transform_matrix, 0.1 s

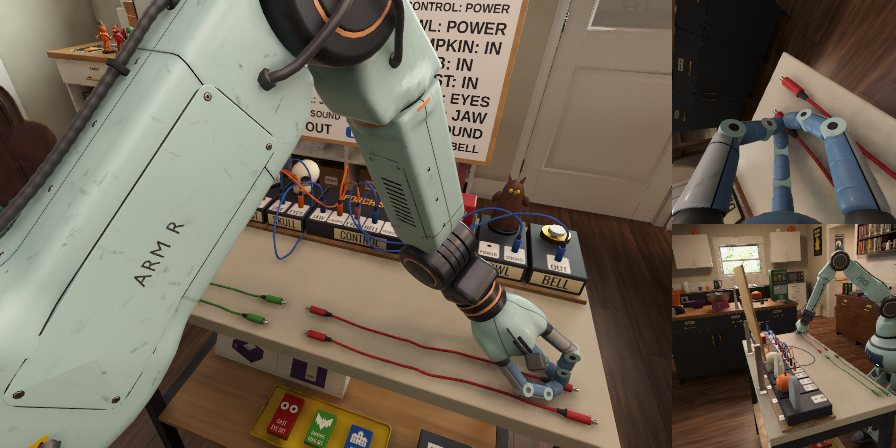R 362 -391 17, -1 -74 -68, 3 68 -74, 2, tips 0 -6 141, 10 2 143, -10 1 143. Base. Camera -41 -224 491, 77 30 -56, 36 -93 0
matrix: -0.999 0.034 -0.006 0.362 0.027 0.676 -0.736 -0.391 -0.022 -0.736 -0.677 0.017; gripper: 0.002; thumb: 0.000 -0.006 0.141; index: 0.010 0.002 0.143; middle: -0.010 0.001 0.143
base: 0.000 0.000 0.000

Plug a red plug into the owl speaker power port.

matrix: -0.991 0.136 -0.003 0.365 0.101 0.722 -0.685 -0.388 -0.091 -0.678 -0.729 0.042; gripper: 0.000; thumb: 0.000 0.000 0.137; index: -0.008 -0.004 0.132; middle: 0.008 -0.004 0.132
